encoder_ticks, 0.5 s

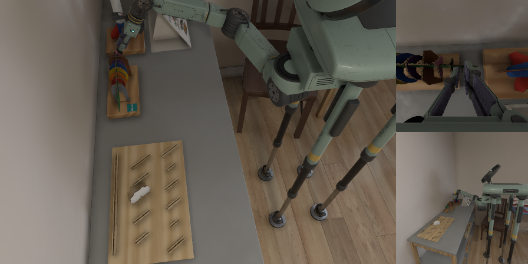R joints 76 91 -71 73 -93 76 -2, 818 -394 135, 52 0 -85, -2 -100 -2, 10. Torso joints 604. Base. Camera 596 688 1065, -4 -55 -84, -99 11 -2
2908,3078,1235,2879,989,2916,2030,10,604,0,0,2048

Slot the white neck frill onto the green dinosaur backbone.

2891,3132,1264,2851,1021,2958,2036,24,604,0,0,2048
